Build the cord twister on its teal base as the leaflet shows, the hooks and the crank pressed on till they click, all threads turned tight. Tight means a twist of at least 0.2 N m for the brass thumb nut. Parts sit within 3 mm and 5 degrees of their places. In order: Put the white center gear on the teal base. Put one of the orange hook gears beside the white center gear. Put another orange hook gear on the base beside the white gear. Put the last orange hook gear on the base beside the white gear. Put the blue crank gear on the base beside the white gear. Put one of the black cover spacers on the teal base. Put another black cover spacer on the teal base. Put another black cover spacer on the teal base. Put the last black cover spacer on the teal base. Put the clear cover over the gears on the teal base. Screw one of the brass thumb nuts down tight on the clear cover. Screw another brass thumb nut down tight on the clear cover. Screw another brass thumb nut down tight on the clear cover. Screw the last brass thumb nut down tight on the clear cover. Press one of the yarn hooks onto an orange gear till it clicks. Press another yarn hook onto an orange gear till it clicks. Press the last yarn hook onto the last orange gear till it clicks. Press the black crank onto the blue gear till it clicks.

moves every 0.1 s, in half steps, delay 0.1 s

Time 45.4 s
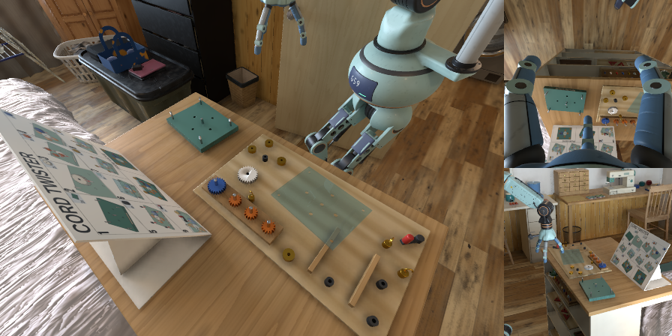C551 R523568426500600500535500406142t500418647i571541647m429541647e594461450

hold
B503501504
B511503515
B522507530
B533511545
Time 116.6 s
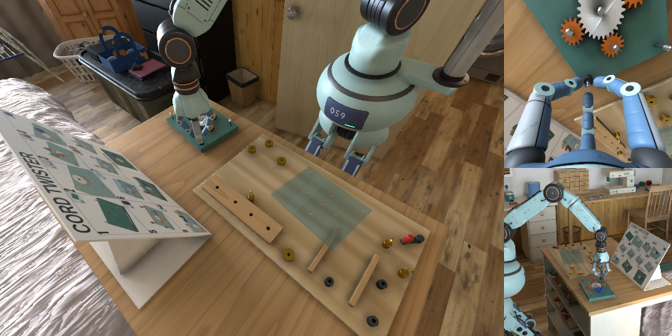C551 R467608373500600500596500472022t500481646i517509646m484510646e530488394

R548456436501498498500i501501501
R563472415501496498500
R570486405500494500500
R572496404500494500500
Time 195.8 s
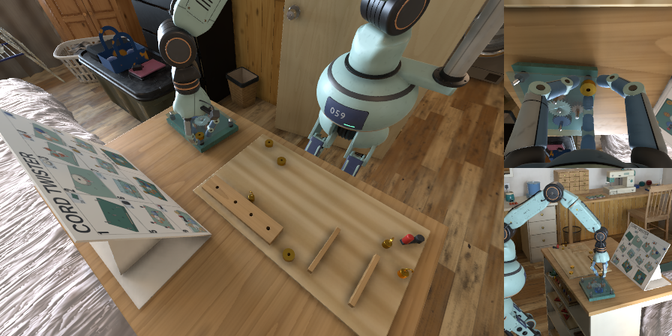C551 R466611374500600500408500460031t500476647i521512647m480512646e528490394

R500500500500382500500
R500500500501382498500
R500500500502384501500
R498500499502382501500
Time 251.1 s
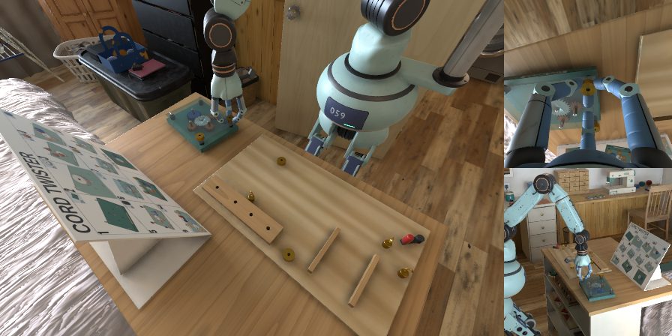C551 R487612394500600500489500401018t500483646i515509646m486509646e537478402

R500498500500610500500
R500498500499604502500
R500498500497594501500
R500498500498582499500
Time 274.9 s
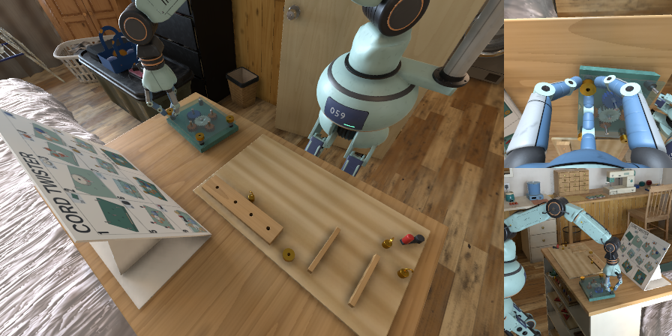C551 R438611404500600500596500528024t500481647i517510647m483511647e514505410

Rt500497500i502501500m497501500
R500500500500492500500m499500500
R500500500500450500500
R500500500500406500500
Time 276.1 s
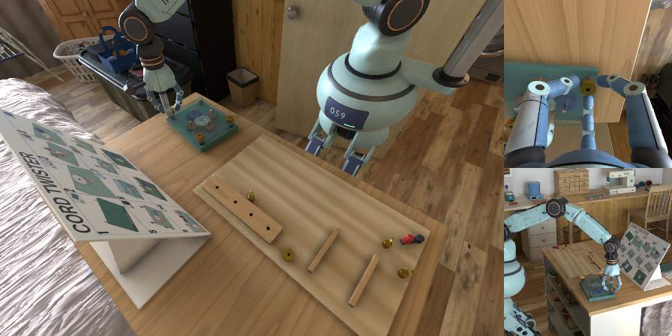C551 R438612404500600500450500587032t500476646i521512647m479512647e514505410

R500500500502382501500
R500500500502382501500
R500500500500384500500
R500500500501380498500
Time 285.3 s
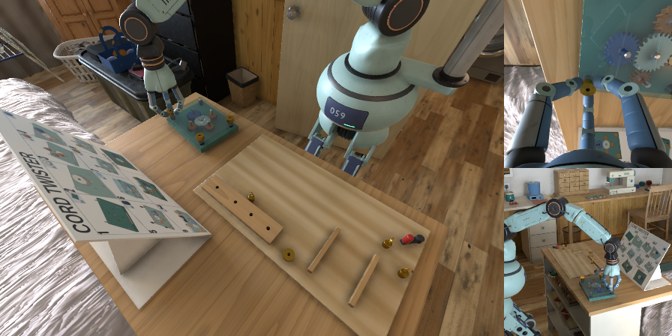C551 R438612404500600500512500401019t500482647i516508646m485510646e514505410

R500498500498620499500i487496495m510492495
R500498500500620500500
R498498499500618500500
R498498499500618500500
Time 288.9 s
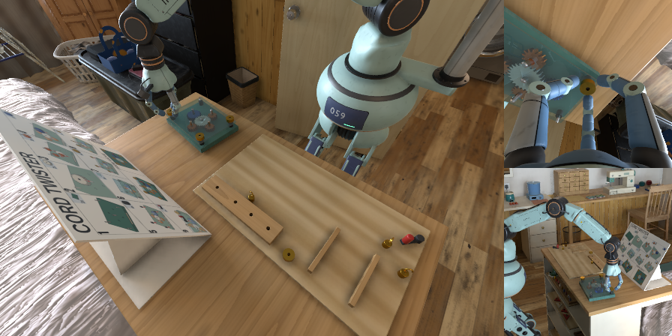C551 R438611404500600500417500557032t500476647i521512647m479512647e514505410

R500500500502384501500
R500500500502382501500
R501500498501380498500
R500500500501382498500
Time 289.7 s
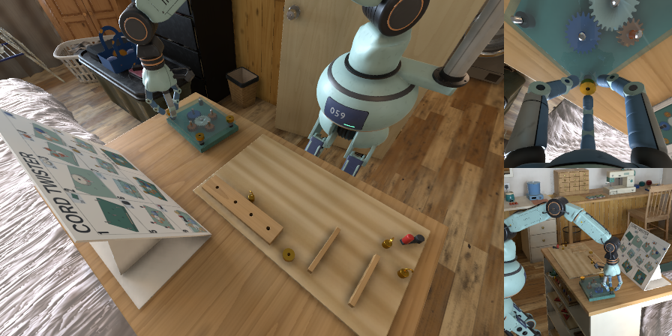C551 R438611404500600500473500404032t500476647i521512647m479512647e514505410

R500500500500382500500
R500500500502382501500
R500500500502380501500
R500500500500382500500t500505500i495497500m505497500
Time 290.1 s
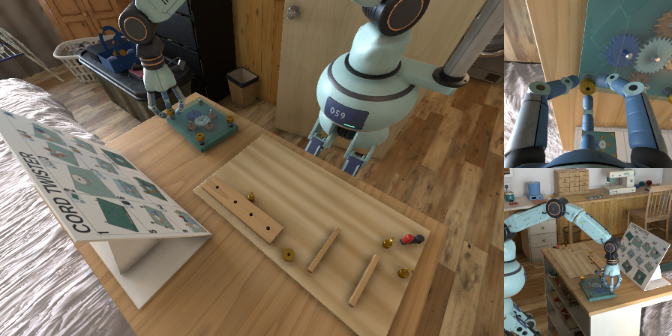C551 R438611404500600500559500419032t500476647i521512647m479512647e514505410

R500500500500382500500
R500500500500410500500t500505500i494497500m505497500
R500500500500454500500t500505500i494497500m505497500
Rt500501499i498499499m505497499
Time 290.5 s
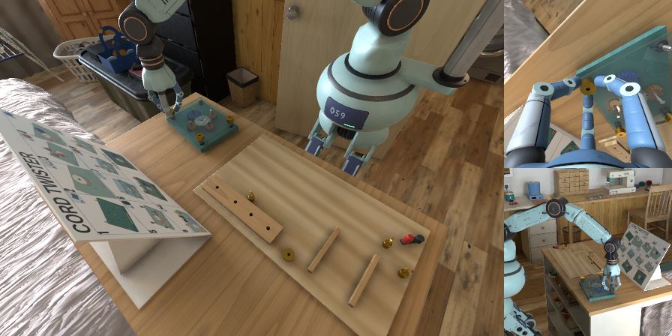C551 R438611404500600500597500476023t500480647i517510647m483510647e514505410

Rt500506497i492495495m508496496
Rt500516492i480488487m519489488
R500500500500512500500t500520490i476486484m523487484
R500498500500530500500i477486486m522488486
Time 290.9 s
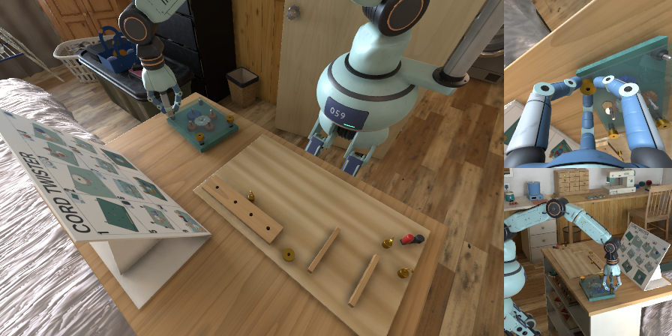C551 R438612404500600500598500480019t500482646i515509646m485508646e514505410

R500498500500550500500t500518491
R500498500500568500500i477488486
R500498500500586500500i475489485m521486486
R500498500500600500500t500519490i473489484m523484484
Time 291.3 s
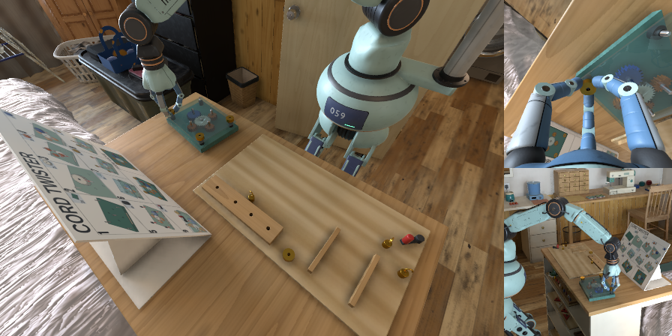C551 R438612404500600500586500448018t500483646i516507646m486510646e514505410

R500498500500608500500t500521488i471487481m525482481
R500498500500610500500t500524486i468486478m528481478
R500498500500612500500i468486477m528481477
R500498500500610500500
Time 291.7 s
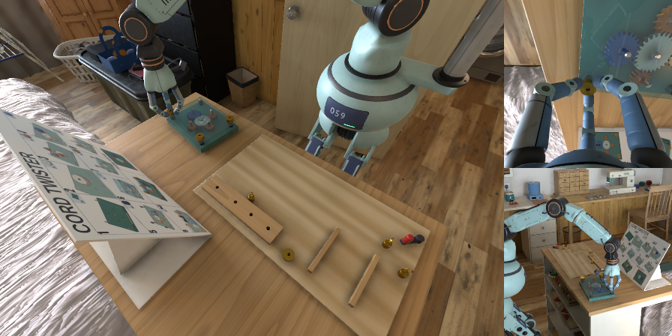C551 R438612404500600500524500403018t500483646i516507646m486510646e514505410

R500498500497604501500
R500498500497600501500
R500498500500596500500
R500498500500592500500
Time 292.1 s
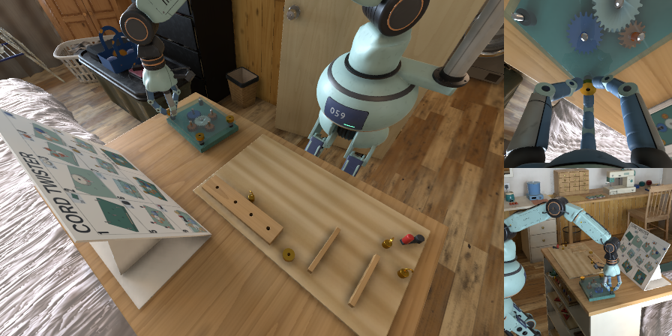C551 R438612404500600500447500415018t500483646i515507646m486509646e514505410

R500498500500588500500
R500496500498576499500i467487477m528480477
R500496500498570499500
R500498500500570500500
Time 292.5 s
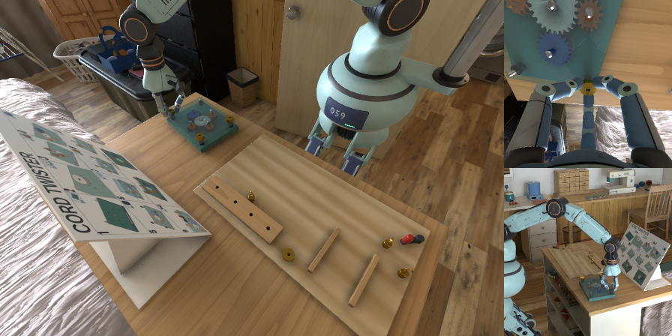C551 R438612404500600500407500464018t500483646i515507646m486509646e514505410

R500498500500570500500
R500496500500568500500
R499496502500568500500
R500498500500568500500
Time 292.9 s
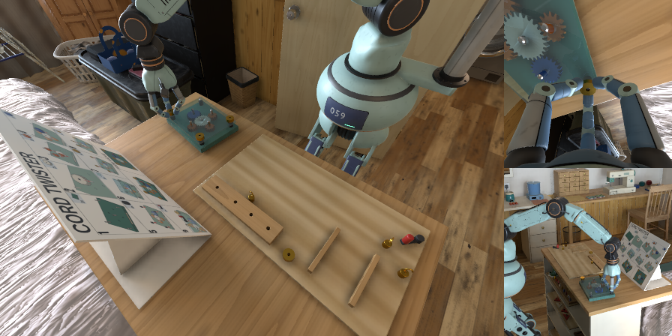C551 R438612404500600500401500516018t500483646i515507646m485509646e514505410

R500498500499568502500i468488477m528480477
R500496500499570502500
R500496500500570500500
R500496500500570500500
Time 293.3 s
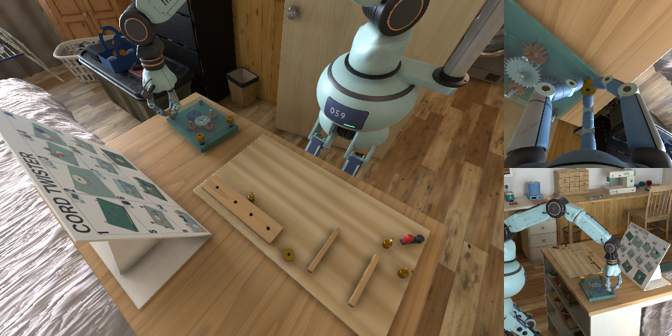C551 R438612404500600500422500563018t500483646i515508646m485509646e514505410

R502496501500568500500
R502496501500568500500
R502496501500568500500
R502496501500568500500
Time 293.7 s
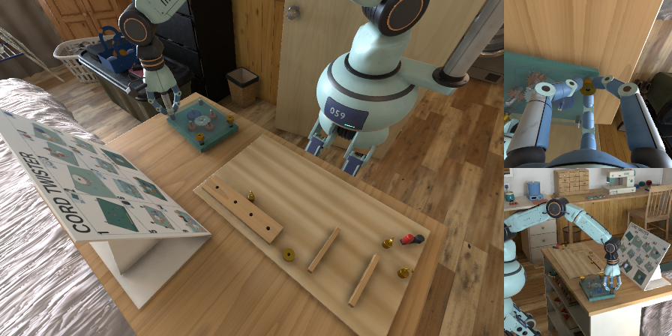C551 R438612404500600500471500596018t500483646i515507646m486509646e514505410

R502496501500570500500i466490478m528478477
R502496501499570502500
R502496501499570502500i465492478m526476477
R502496501498570499500
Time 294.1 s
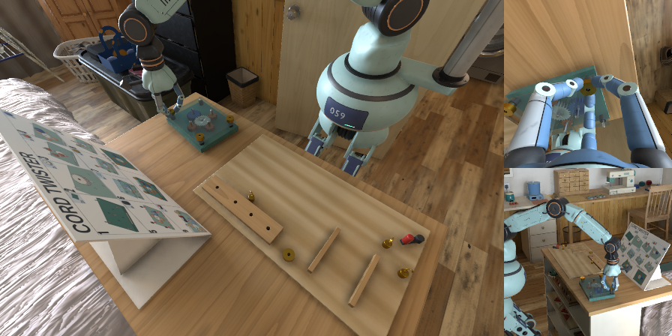C551 R438612404500600500522500598018t500484646i516505646m487512646e514505410

R502496501498558499500i464494477m525474476
R502496501500540500500
R502496501500530500500i464496477m524472476
R502500501500498500500
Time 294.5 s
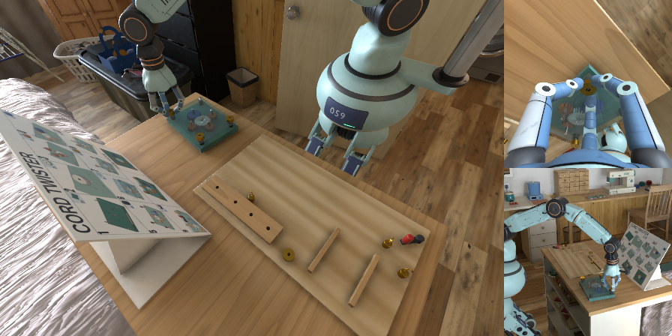C551 R438612404500600500556500583018t500484646i516504646m488513646e514505410

Rt501522487i463498477m523470476
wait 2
Rt501522487i463499478m523470476
Rt501519489i467494480m525476478
R503498499t500508496i487497494m510488493
R503496499t500499500i501500500m499500500
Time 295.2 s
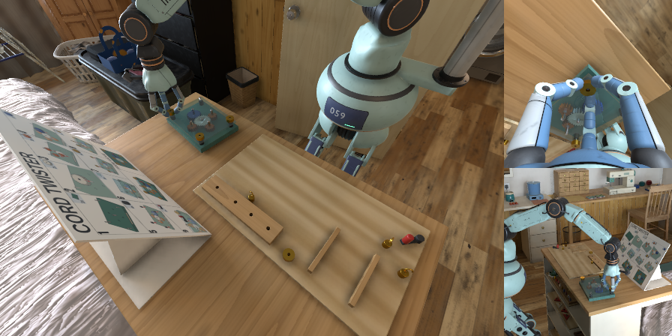C551 R438612405500600500553500585017t500484646i516504646m487512646e514505410

Rt500498500i502502500m497501500
Rt500496500i503503500m496502500
R500488500t500495500i503506500m494501500
R500478500i503507499m495499500
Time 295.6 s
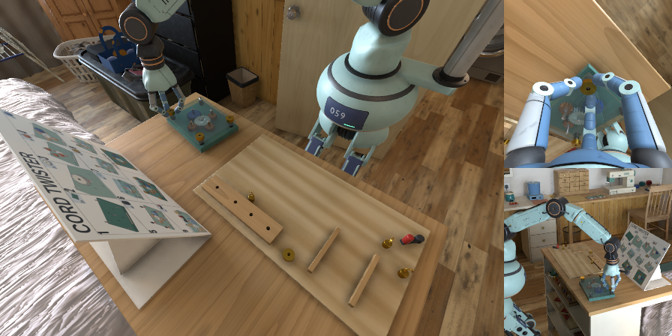C551 R438611404500600500553500585024t500480646i520505647m485514646e514505410

R508466488500492500500i501505500
R519458474500482500500t500497500i502503500m497500500
R537464449500474500500
R553476426500466500500m498500500
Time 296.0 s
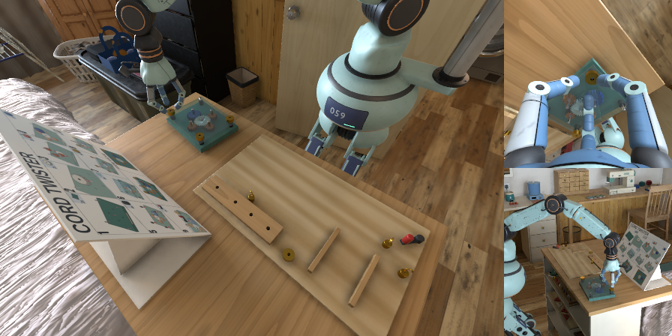C551 R440604402500600500548500588032t500476646i522512646m480513646e517500409

R563486410500460500500i500501500
R568494404501458498500
R572498399501456498500
R572500399500456500500
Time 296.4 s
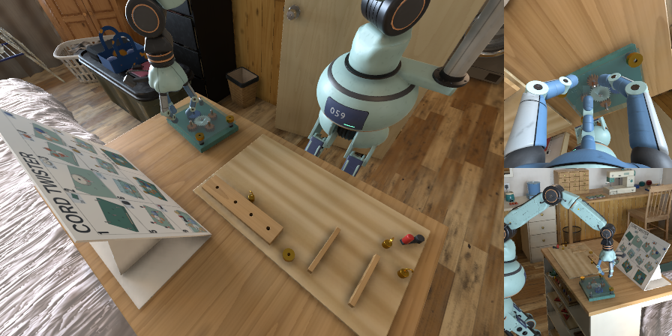C551 R456601381500600500517500599036t500474646i523513646m478513646e528489397

R571500401500456500500
R572500399498456499500
R572500399498456499500
R573500402501456498500
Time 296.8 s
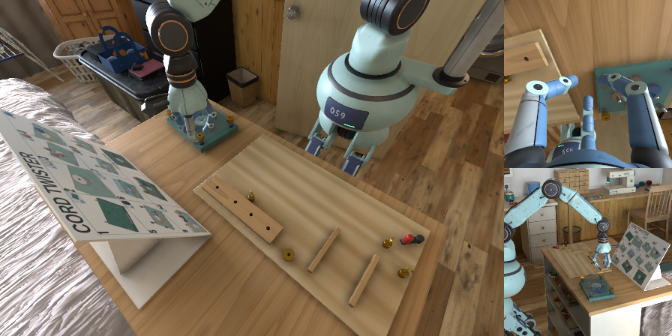C551 R470601361499600500487500599036t500474646i522513646m478513646e534486390

R571500401501458498500
R572500399498456499500
R572500399498456499500
R570500400498458499500
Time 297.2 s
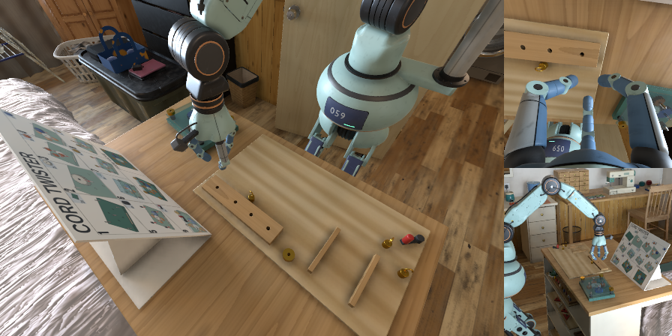C551 R488601337499600500451500587036t500474646i522513646m478513646e544484378

R570500400500456500500
R571500401500456500500
R572500399498456499500
R572502399499456497500
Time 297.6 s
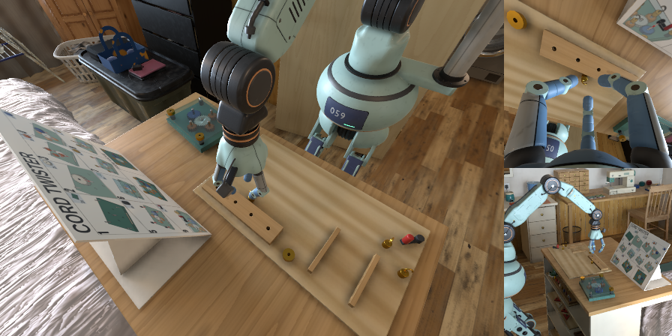C551 R502601318499600500428499570036t500474646i522513646m478513646e549486370

R569506406501458498500
R564512413500462500500
R551522429498468499500
R539532446498474499500
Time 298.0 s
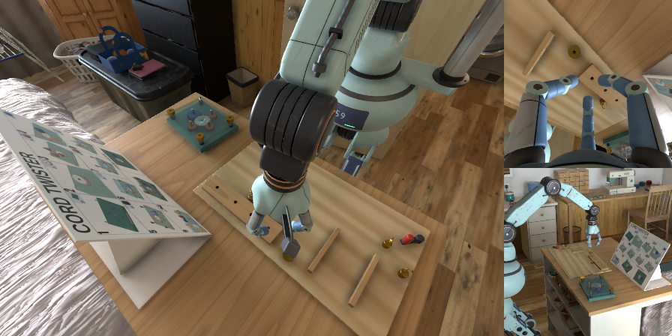C551 R517602298500600501410499544036t500474646i522513646m478513646e555492360

R521534470498486499500
R508530488
R501518498
R500506500
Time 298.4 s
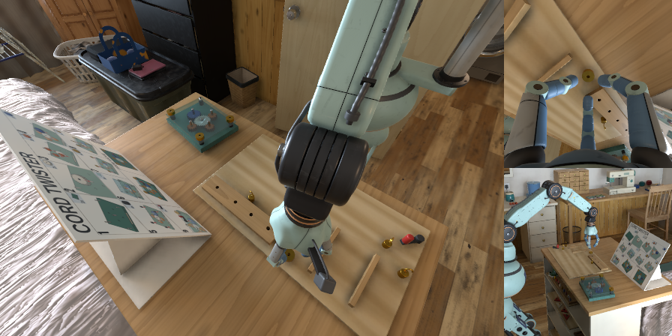C551 R523609290500600500405500532036t500474646i522513646m478513646e557498354

hold
hold
R499512502500494500500
R498526504500488500500
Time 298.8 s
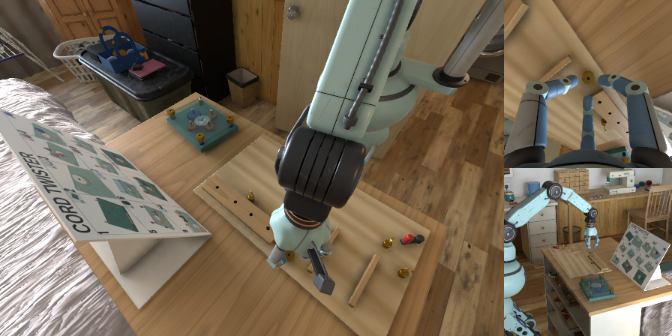C551 R523611290500600500405500531036t500474646i522513646m478513646e556499354

R498538504
R500540500
R500532500
R500520500
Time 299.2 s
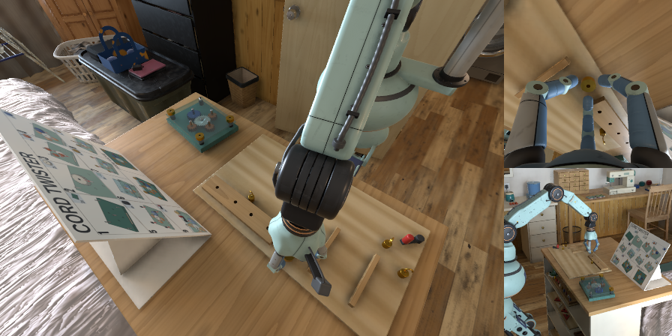C551 R523618290500600500404500527036t500474646i522513646m478513646e555503352

hold
R500502500
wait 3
Rt500504500i496498500m504498500
hold
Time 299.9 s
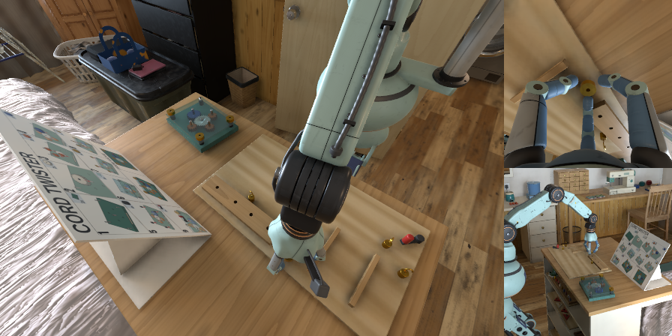C551 R523620290500600500404500527035t500474646i522513646m478513646e555504352

R500498500i496498500m504498500
Rt500504500i496498500m504498500
Ri496498500m504498500
Rt500504500i496498500m504497500
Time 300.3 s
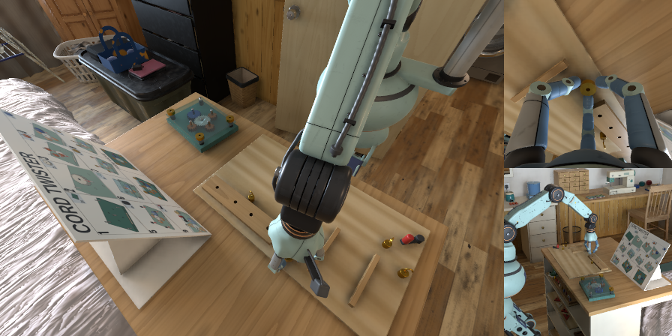C551 R523619290500600500404500527025t500480646i517510646m482510647e555504352

Rt500504500i498499500m500499500
Rt500501499i497498498m503498498
Rt500506497i490494495m511494495
Rt500511495i484490491m517490491
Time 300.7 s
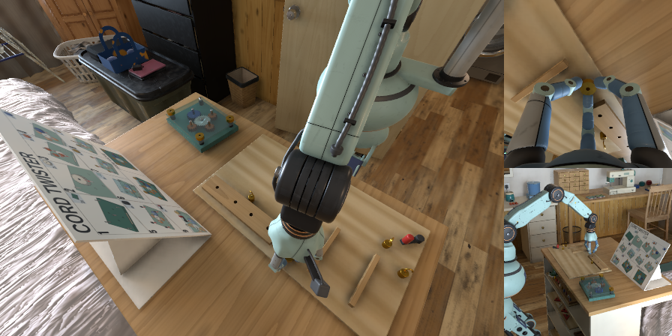C551 R523619290500600500404500527022t500481646i516510646m483510647e555504352

Rt500513494i483490490m518490490
R500490500i484491491m516491491
R500478500
R499460502
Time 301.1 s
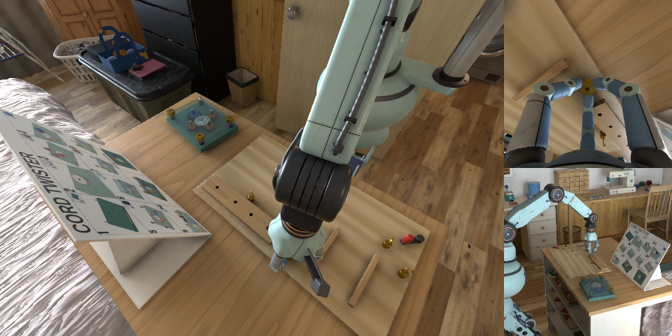C551 R523618290500600500404500527019t500482646i515509646m485509646e555503352

R497446505500498500500
R490440522500486500500
R479440543500472500500
R469454570500460500500
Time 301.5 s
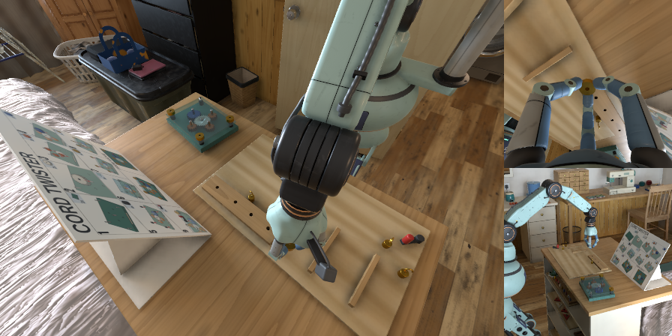C551 R521607294500600500402500520019t500482646i515509646m485509646e556496356

R461472586502448501500
R458486593502440501500
R455494594502438501500
R456500597502436501500
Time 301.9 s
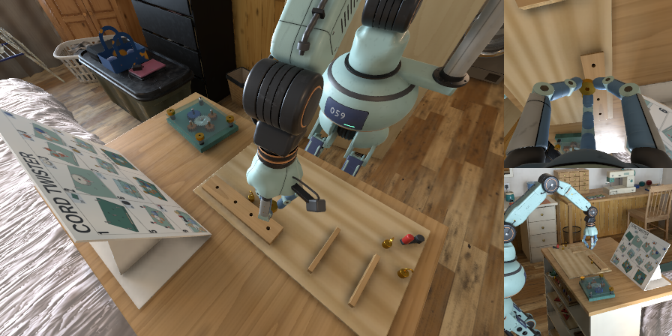C551 R513601312500600499402500480019t500482646i515509646m485509646e554486367

R457500595502436501500
R457500595502434501500
R458500593502436501500i485490491m515490491
R458500593502436501500
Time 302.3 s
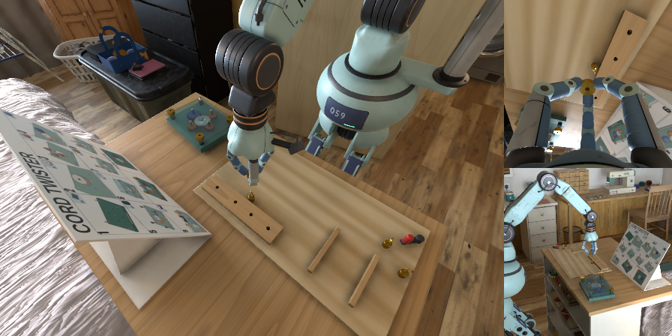C551 R501601336500600499427499432019t500482646i515509646m485508646e549479379

R456500592502436501500
R457500595502434501500
R458500593502434501500
R457500595502434501500
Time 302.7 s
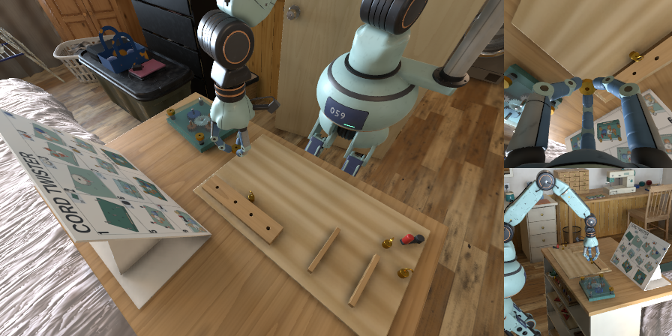C551 R492601356500600499468499405019t500481646i515508646m485508646e545477388

R457500595504436502500
R458500593504436502500
R455500594502434501500
R455500594502436501500t500514493i486490492
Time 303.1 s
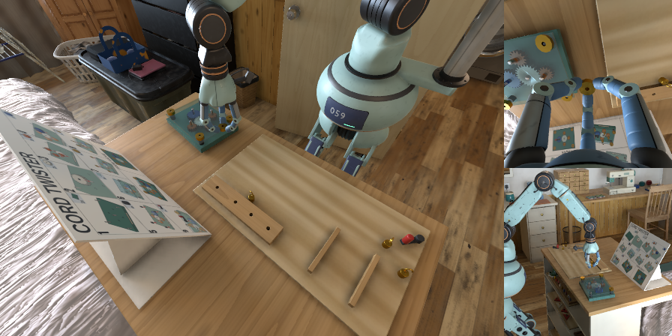C551 R482601377500600499516499401019t500481646i515508646m485508646e540476396

R457500595502436501500
R458500593502436501500
R457500595502434501500
R458500593502434501500
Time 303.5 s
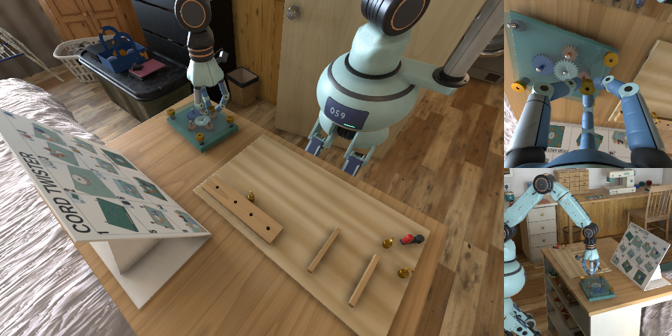C551 R472601397500600499561499421019t500482646i515508646m485508646e535478405

R458500593502436501500
R460502589502440501500
R462506584501444503500
R469512570502454501500
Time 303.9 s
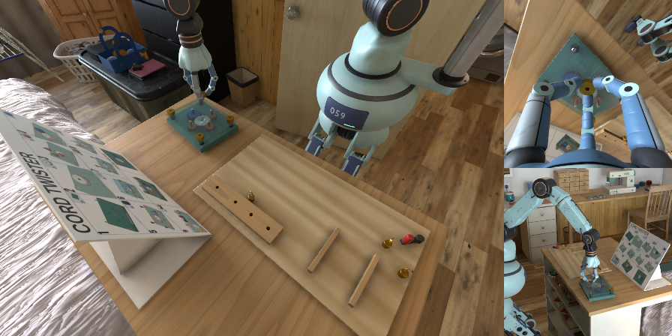C551 R464601415500600499587499451019t500482646i515508646m485508646e531481412

R475516552502464501500
R485520531502480501500
R494520513
R498512504
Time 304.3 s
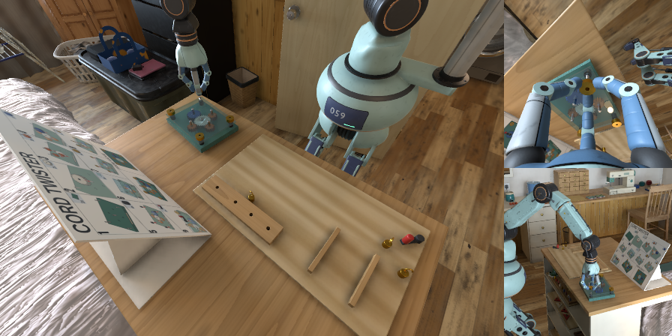C551 R460606424500600500596499471019t500482646i515508646m485508646e525486418

R500504500
hold
hold
R501502498
R501506498
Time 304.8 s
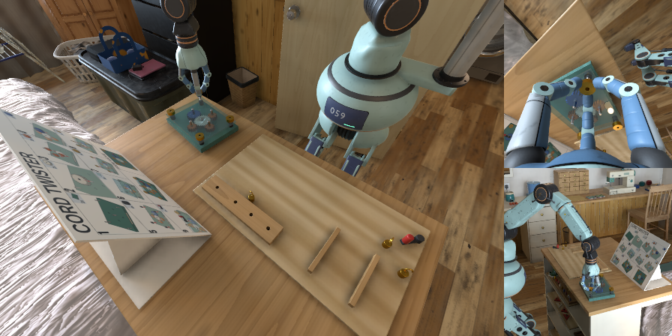C551 R460606424500600500596500471019t500482646i515508646m485508646e525486418

R501508498
R501508498
R501510498
R500512500
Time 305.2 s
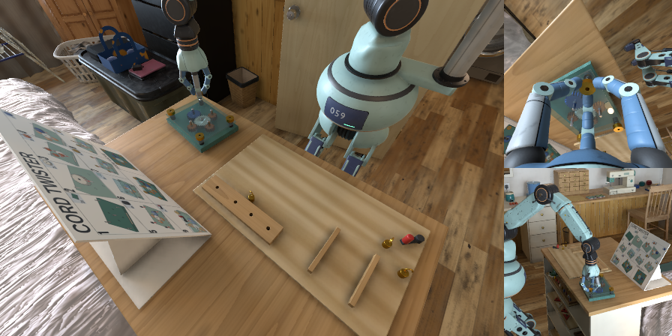C551 R460609424500600500596500471019t500482646i515508646m485508646e524487418

R500510500
R500510500
R500512500
R500512500
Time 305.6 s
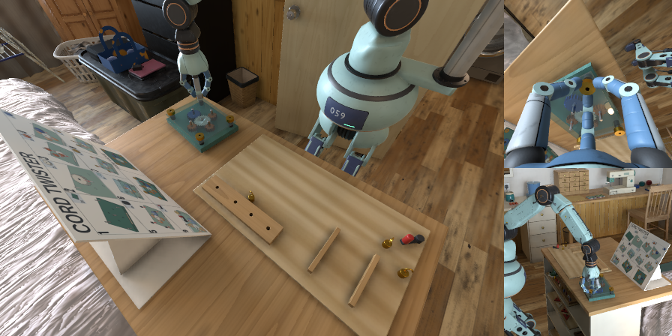C551 R460611424500600500596500471019t500482646i515508646m485508646e523488418

R500508500
R500500500
hold
hold
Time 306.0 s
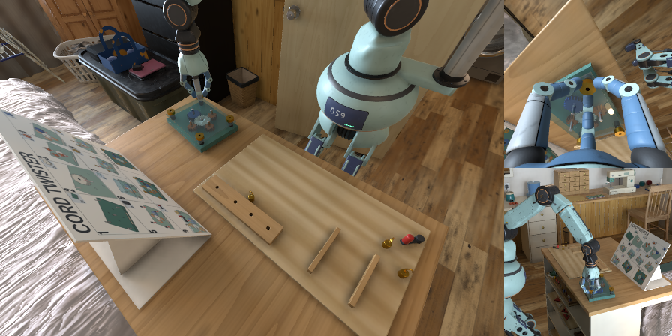C551 R460611424500600500596500471019t500482646i515509646m485509646e523488418

hold
Ri486489492m514489492
hold
R500502500500510500500t500513494i487489492m513490492
R500502500499554502500t500511494i489490493m512491493
R500502500499598502500t500511495i490491494m510491494
R500502500498616499500t500510496i490493495m509492495
